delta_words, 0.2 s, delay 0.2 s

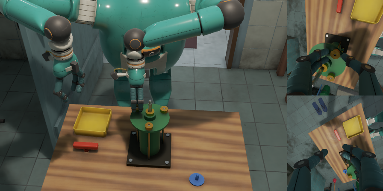R -235 747 835, 0 100 0, 48 0 88, 37, tips 0 -27 145, 12 26 146, -12 26 146. L -27 839 878, 1 98 -20, -4 20 98, 31, tips 0 25 145, 12 -24 147, -12 -23 147. Base. Camera 1049, 0 67 74, 100 1 0

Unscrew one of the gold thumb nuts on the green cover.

R right 0 open 1t500500500i500500500m500500500 L right 2 down 4 near 2 tipaway 2 cw 53 tipright 1 close 1t500500500i500500500m500501500 B500500500
